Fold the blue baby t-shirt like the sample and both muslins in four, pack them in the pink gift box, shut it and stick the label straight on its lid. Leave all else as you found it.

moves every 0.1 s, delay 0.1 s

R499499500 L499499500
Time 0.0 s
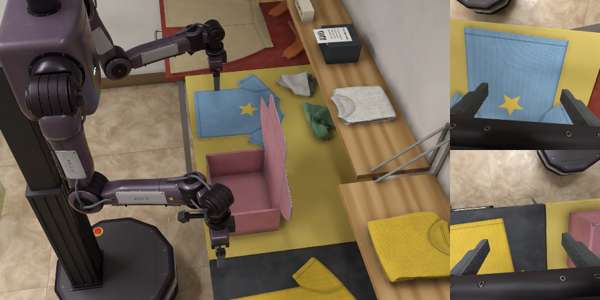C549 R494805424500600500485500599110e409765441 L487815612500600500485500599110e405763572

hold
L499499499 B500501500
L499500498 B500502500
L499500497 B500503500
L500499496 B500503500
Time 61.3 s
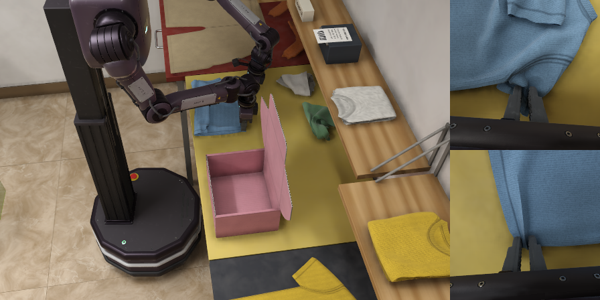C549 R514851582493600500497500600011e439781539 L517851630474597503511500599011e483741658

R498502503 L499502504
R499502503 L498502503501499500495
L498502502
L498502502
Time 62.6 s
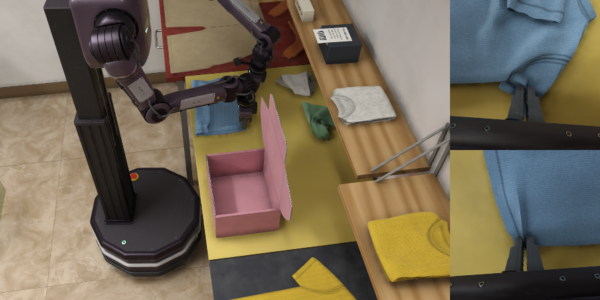C549 R514851584497600502497498600005e438781539 L520851632475597501503500600004e483741659

R498496499504499495500 L504497506501487497500
R498496499503499495500 L502495504501487497500
R498496498503499494500 L501494503500487497500
R498495498503499494500 L500493502500488496500
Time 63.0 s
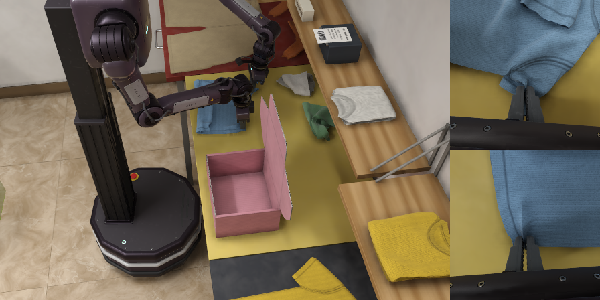C549 R514850584505600507494493600005e432783536 L522850635480598497483499599004e481741664

R497494498502499494500 L497490501501492493500
R496493499502500493500 L493486500502496489500
R494492499501500492500 L489482498502498487500
R493491500501500492500 L486478497502498487500
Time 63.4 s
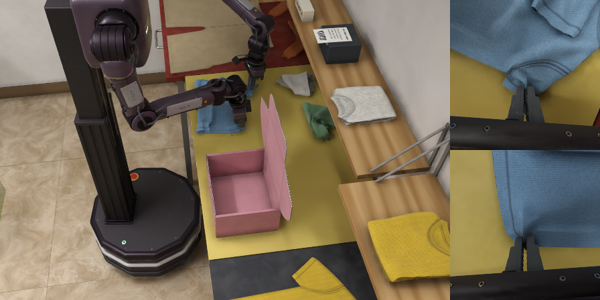C549 R513848584514598511493490599005e426784533 L522846636491600496471501596003e476739675

R493491500501500493500 L484478497502498488500e484489526
R492493500501501493500 L483481497502498488500e484490523
R492494500501501491500 L482484497500499487500e480493523
R491495499500500490500 L479487497499500487500e476495524
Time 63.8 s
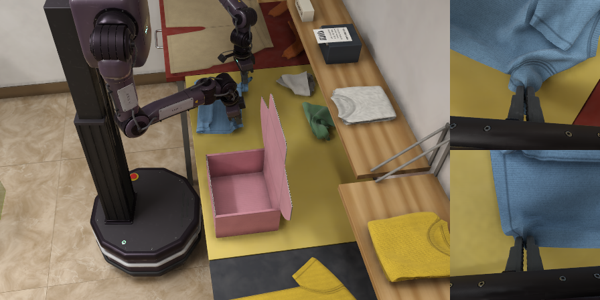C549 R510844584526596512492490599005e422785526 L515837635510599499468504595003e468735688

R490495499500500490500 L475488496498499487500e474495523
R489496500501501490500 L474489496498499486500e473495521
R489497500501501489500 L474492496498500486500e472495520
R489498499500500489500 L475495496497500486500
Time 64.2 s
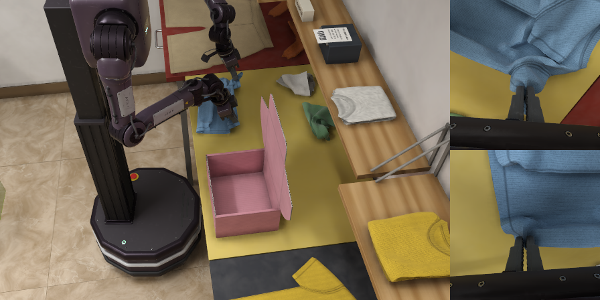C549 R506842584540591512491490599005e420784514 L506832633530595498469512594003e456732698

R490500499499501489500 L477500495497500487500
R490501499498501489500 L479504496498500488500
R491502499497501490500 L481509497499500488500
R491504499497502490500 L482512497499500488500
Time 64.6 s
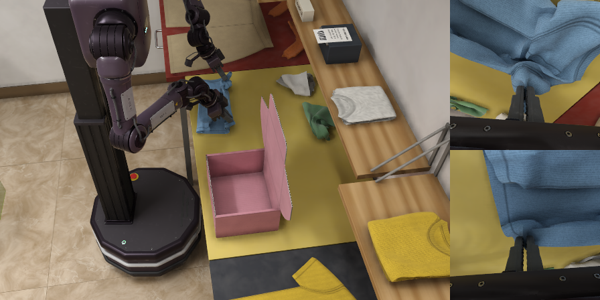C549 R502842584555583511491493599005e423782506 L495831632548588494472521594003e445732704

R491505499497502489500 L483513498498500487500
R491504499497501489500 L485513498498500487500e499526489
R493504499498501490500 L487512498500501488500e496528489
R494504499500501491500 L487511498500501491500e493526489
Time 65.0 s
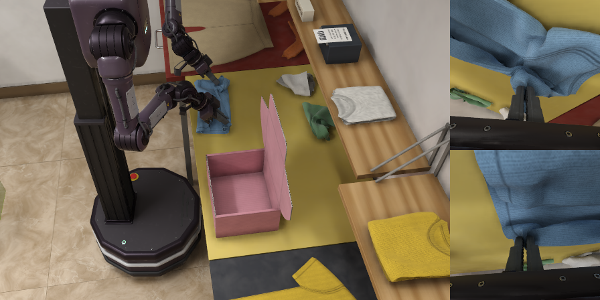C549 R498844584567574506493499600005e425782508 L488837631562578493475528593003e443739702

R494504499500500492500 L489511498499500492500e494523489
R494504499500500493500 L491511498499500492500
R495504500501500493500 L492511497500500492500
R496504500501500492500 L493510498500500493500e494518489
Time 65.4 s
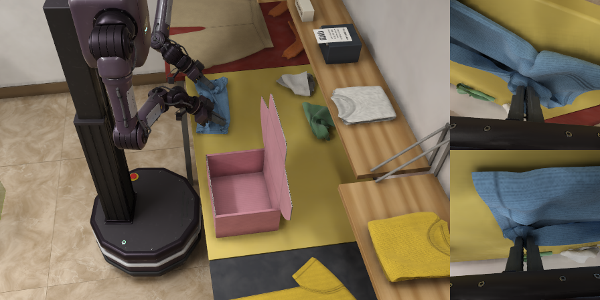C549 R496846584576565505493500600005e424783509 L483842631571570492479532593003e441749698

L495506498499500496500e493511494
R498501499500500498500 L498502499499500498500
L499500499
hold
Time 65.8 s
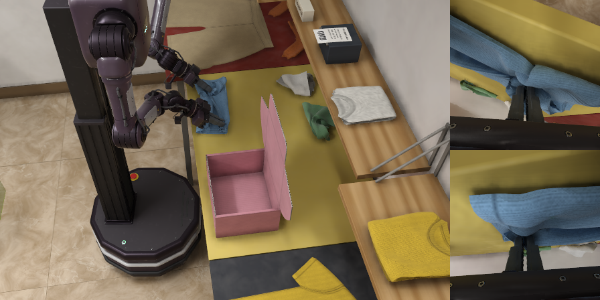C549 R495847584581559506493500600005e423783511 L482845631576565492481534592003e439754695

hold
hold
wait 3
R503499500 L501499500
R506498500 L502498501
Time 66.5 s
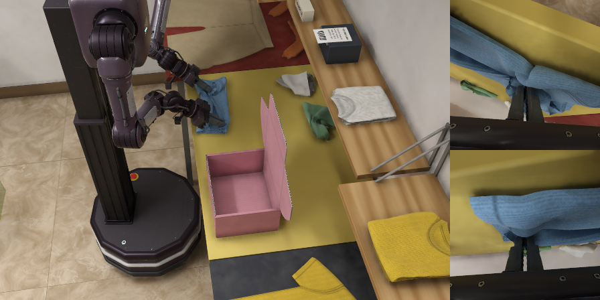C549 R495847584581559506493500600005e423783511 L481845631576565492482534592003e439755695

R506498500
R504499500500500500509 L501498500500500500514
R502499499 L500498501500500500510
R500499497500500500520 L499498501500500500521
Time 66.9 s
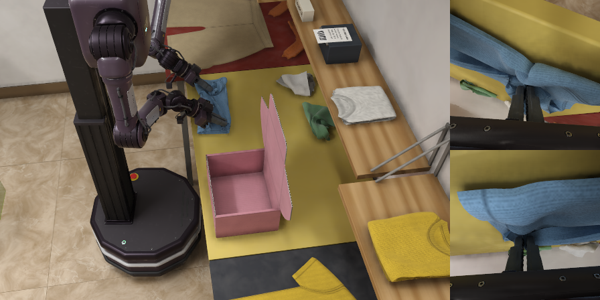C549 R497847585581559506493500600005e424783511 L482845631576565492482534592003e439754695

R500499496 L498499501
R500499495500500500523e504499495 L499499502500500500521
R500499495 L499499502
R500499495501500500511 L499499502500500500530
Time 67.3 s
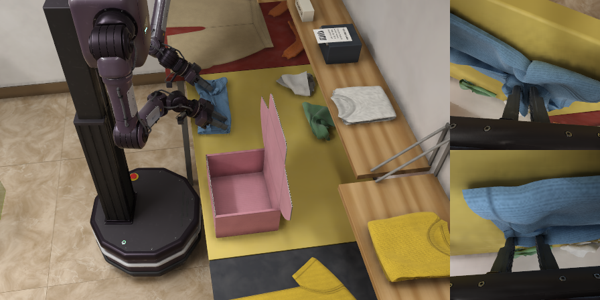C549 R498847583580559506493500600035e425783510 L482844632576565491482534592015e439753696

R499499496 L499499503
R499498496500500500500 L498498503501500500500
R498496497499500501500 L496495502502502501500
R497492497500500503500 L495492502503504503500
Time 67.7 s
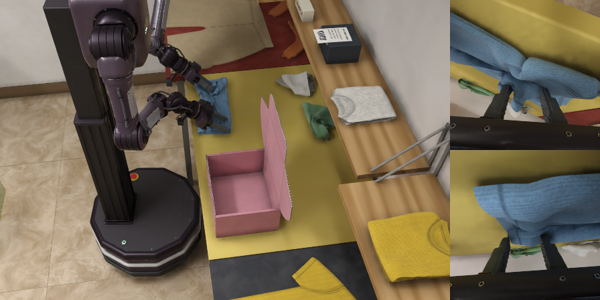C549 R498846582580559506493500600046e425783508 L482844634576565492482533592045e438752697

R494488498500500505500 L493487501503505504500
R492484498500500505500 L490483501503506504500e489482513
R491481498500500504500 L489481501503506504500e487481513
R491481497499501504500 L489481501503505504500
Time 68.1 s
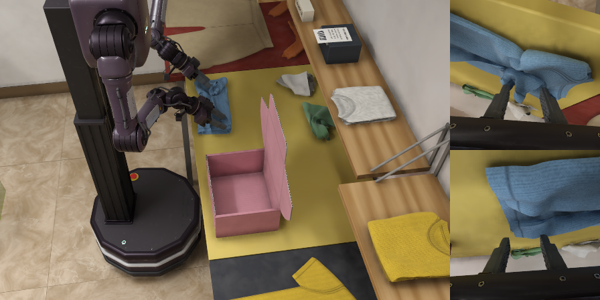C549 R496842581576564506493499600046e424782505 L479839635571569489487528595045e436745702

R492483498499501505500 L492483502503505504500
R493485498500500505500 L495486503504506504500
R494488497500498505500 L497489503505509504500
R495490496499496506503 L498491503505512503500
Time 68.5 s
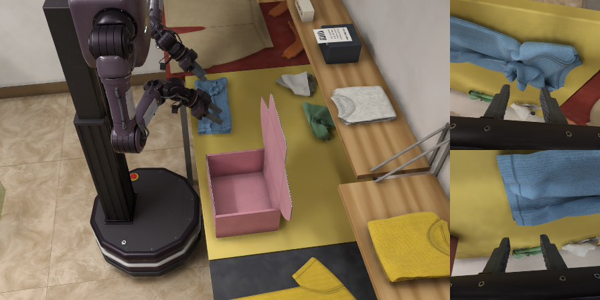C549 R493834581572570505493500600046e424781504 L476832636566574487493523597045e432736707

R495491496499495506500 L498492504505514504500
R495491497499494506504 L498493504505514504500
R495491496499494506500 L499493504505514504500
R496491495499495506504 L499493504505514504500
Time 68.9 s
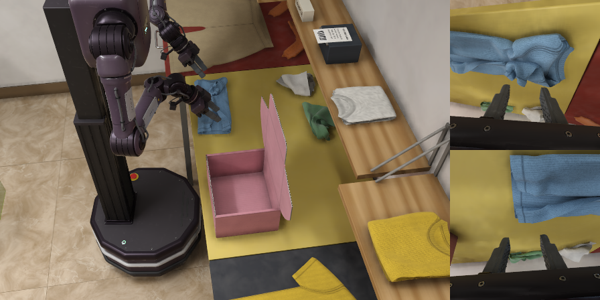C549 R491830579564576509486500599046e424780499 L475828638558579481511515598045e427726711

R496491495499495507500 L499493505506514504500
R496492494499495507500 L498494505506514504503
R496492494499495507500 L499494505505514504500
R496492494499494506503e492496490 L499494505505514505500
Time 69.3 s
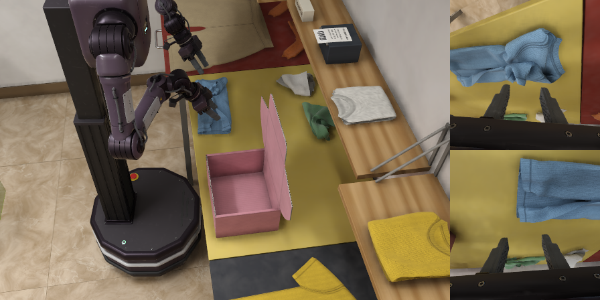C549 R489826577555582512478500598050e424778494 L475826640549584477531508595045e422718713

R496492494499494506500e485497493 L499494506506513505500
R496493493499495506500e478499499 L499495506506513504500
R496493493499495506500e472502506 L500495506506514504500
R496494492499495507503e468504513 L500495506505514504500
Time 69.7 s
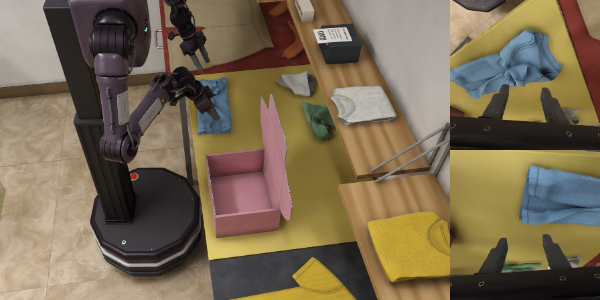C549 R488823575546587515470500595053e418776492 L475823643538589475550503587048e419713713

R498494492499495507500e467505520 L500496507505514504500
R498495491499495506500 L501497507506514504500
R498495491499494506500 L502497507506514504500
R498497490499494506503 L502497507506513504500
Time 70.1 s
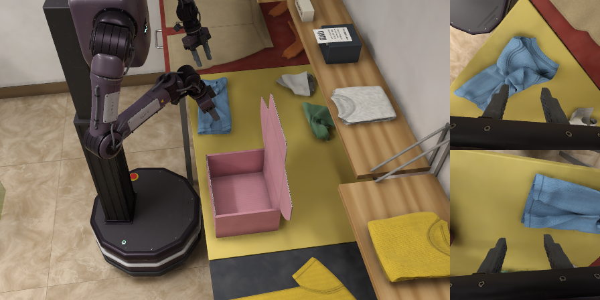C549 R487821572536592517462498593056e404778499 L476822647527593475567500574048e419713713

R498497490499495506500 L502497507506513505500
R498497490499495507500 L503497507506514504500
R499498489499495507500 L503498507505514504500
R499500490499496506500 L503499507505513504500
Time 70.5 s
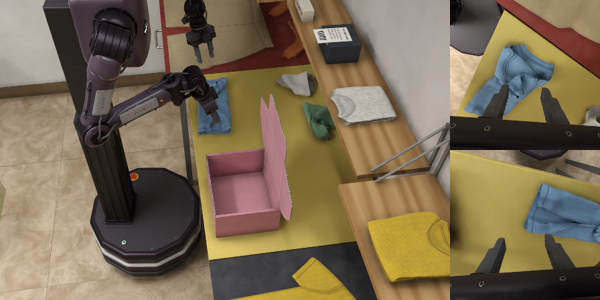C549 R486820568525595518455495589059e395779514 L477821650516596479581499558048e423714713

R499500494499497503500 L501499504503508503500
R499499497
R499499498
hold
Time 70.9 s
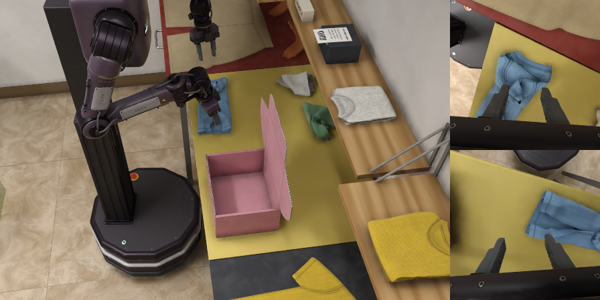C549 R487820565518597518451493587059e393780521 L478821653510598481588500548048e427716712

hold
hold
L500500499
L499500498
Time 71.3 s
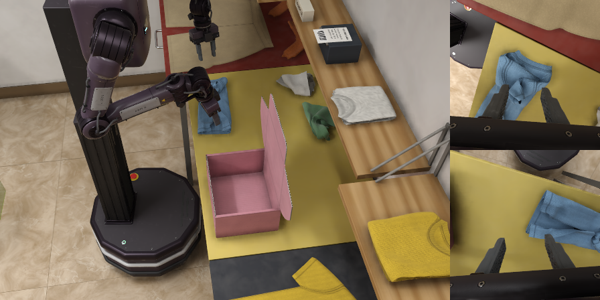C549 R487820565519597518451493587059e394780521 L478821652510598481588500548048e427716712

hold
hold
hold
R508503506498504501493 L503503489502502500503
R518507512496507501486 L507507479503505500505
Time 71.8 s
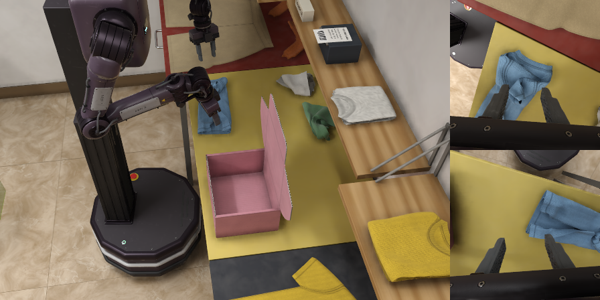C549 R486820565519597518451493587059e394780521 L478821652510598481588500548048e427716712

R523510511495508500500 L510509476503506501500
R521510511496508500480 L509508477503506501507e533512489
R517509511496508501500 L506508478503505500500
R515508511495508501492 L504508481504505500500
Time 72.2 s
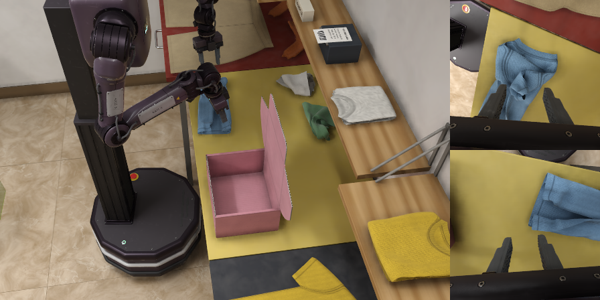C549 R496824570519598509462499592037e411783515 L482825643507599485591500541055e440722709

R514508510495508500500 L503509483503506501500
R514509510496508500493 L504509484503506501503
R513510509496507500500 L504510485503506501500
R511510507495507500492 L503510488503506501500
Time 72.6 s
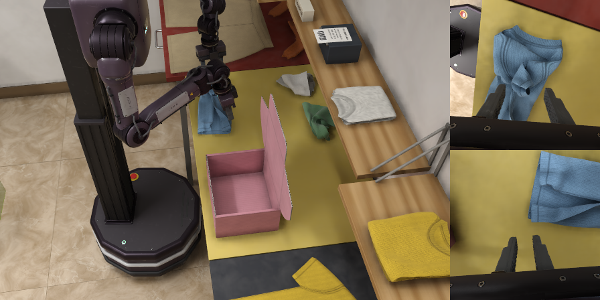C549 R502828575519598499473506596022e425784516 L484829635505599489595499533058e451727703

R509510506495508501500 L502510491503505501500
R507510506496508501494 L501510493503505500500
R504511505496508500500 L500511496503504500500
R501511504496507500500 L499513497503502501500
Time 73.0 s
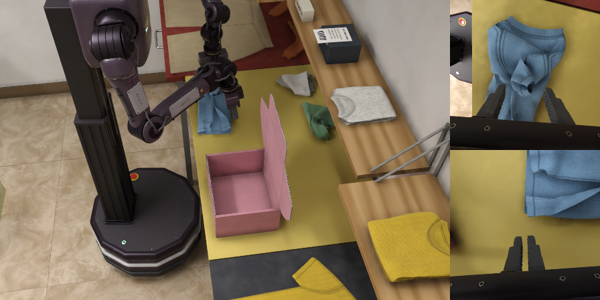C549 R507833579517598489485513598006e436783519 L486834631503600493597499524058e458731698

R500512503498505500500 L499515498502501501500
R500514502500503501500 L499515497502501500500
R499516502 L499514498502501500500
R498516502501501501500 L499513498502501501500e509505491
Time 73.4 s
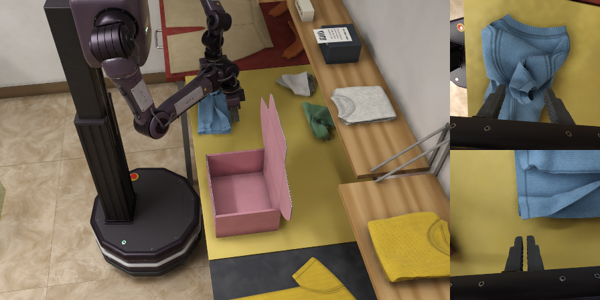C549 R508839580515598484493517598006e439782522 L486840631502600497598499522058e461735694

R498515502 L499510498502501501500
R499514501501501500500 L499506499502501500487
R499510500502501500500 L499502500502501500500
R499506500 L499500499
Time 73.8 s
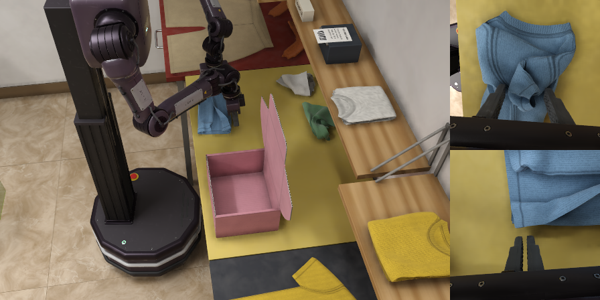C549 R508846581514598485494516599006e438783525 L486845630501600499598500520058e464737691

R499503500
R499501499500500500500
hold
L499499499500500500490
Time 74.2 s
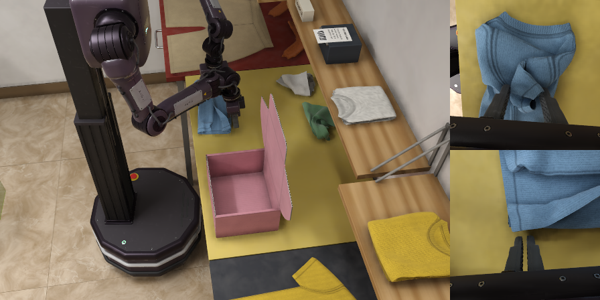C549 R508848582513598486494515599006e437783526 L486845630501600500598499520045e464737690

L499499499500500500490
L498499499500500500494
hold
hold
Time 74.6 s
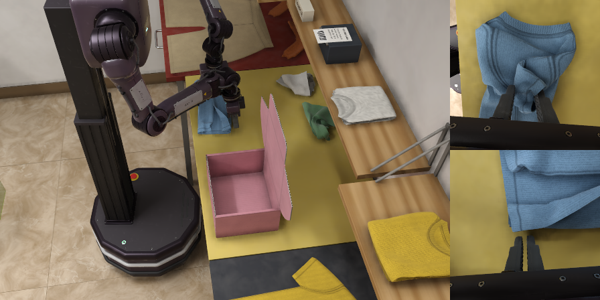C549 R508848582513598486494515599006e437783526 L486845630500600500598500520029e464737690

hold
L499500500500500500490
L499500499500500500490
L499499499500500500495
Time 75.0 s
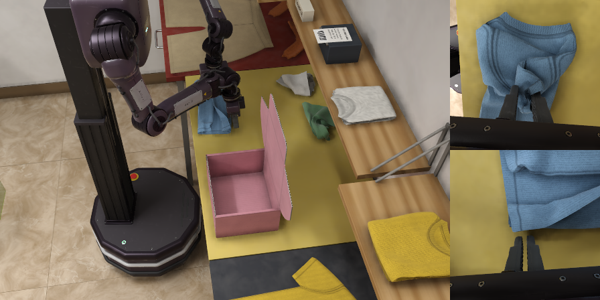C549 R508848582513598486494515599006e437783526 L485845630500600500598500520019e464737691

hold
hold
hold
hold
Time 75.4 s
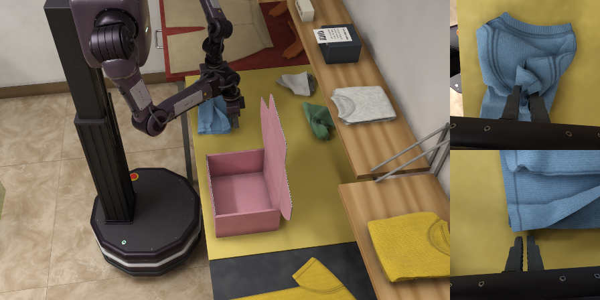C549 R508848582513598486494515599006e437783526 L485845630500600500598500520014e464737691

hold
L499499499500500500493
L499499499500500500493
L499499499500500499495
hold
